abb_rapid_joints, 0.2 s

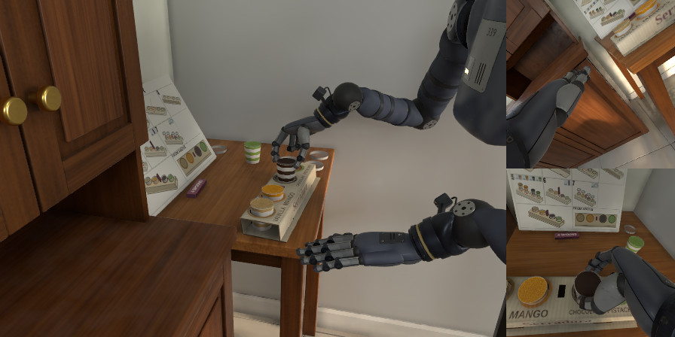R joints 4 36 -26 127 7 -74 83, 479 -183 893, 25 41 -88, 85 -52 0, 46, tips 15 14 124, 24 75 125, 6 75 125, -10 43 56, -22 42 51. L joints -22 56 -43 137 -35 -56 77, 319 199 828, 31 -3 -95, -95 11 -31, 31, tips 55 -104 74, 27 -144 97, 4 -155 100, -18 -145 97, -40 -123 85. Torso joints 739. Base. Camera 393 803 1302, 16 -90 -40, -99 -17 -1
T_ROB_R: MoveAbsJ [4.0,36.3,-26.1,127.1,7.1,-74.0,83.0], vmax, fine, tool0;
T_ROB_R: g_MoveTo 46.2;
T_ROB_R: Set_thumb [15.0,14.0,124.2];
T_ROB_R: Set_index [23.6,75.1,125.4];
T_ROB_R: Set_middle [5.9,75.4,125.3];
T_ROB_R: Set_ring [-10.0,42.9,55.6];
T_ROB_R: Set_little [-22.0,42.0,51.0];
T_ROB_L: MoveAbsJ [-21.9,56.5,-42.5,136.6,-35.5,-55.6,77.2], vmax, fine, tool0;
T_ROB_L: g_MoveTo 31.0;
T_ROB_L: Set_thumb [55.5,-103.6,74.5];
T_ROB_L: Set_index [26.6,-143.9,96.5];
T_ROB_L: Set_middle [4.0,-155.4,99.9];
T_ROB_L: Set_ring [-17.7,-145.4,97.4];
T_ROB_L: Set_little [-40.2,-122.8,85.0];
Set_torso [738.8];
Set_base [0.0,0.0,0.0];

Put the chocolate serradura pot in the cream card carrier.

T_ROB_R: MoveAbsJ [2.2,35.7,-26.6,124.6,5.0,-70.3,83.3], vmax, fine, tool0;
T_ROB_R: g_MoveTo 31.4;
T_ROB_R: Set_thumb [16.0,31.8,121.6];
T_ROB_R: Set_index [22.8,67.3,124.3];
T_ROB_R: Set_middle [5.9,65.7,122.9];
T_ROB_R: Set_ring [-10.3,42.3,55.8];
T_ROB_R: Set_little [-21.4,41.7,51.0];
T_ROB_L: g_MoveTo 31.4;
T_ROB_L: Set_index [26.7,-143.8,96.6];
T_ROB_L: Set_middle [4.2,-155.8,99.6];
T_ROB_L: Set_ring [-18.3,-145.5,97.3];
T_ROB_L: Set_little [-40.3,-122.1,85.8];
Set_base [-0.1,0.0,0.0];
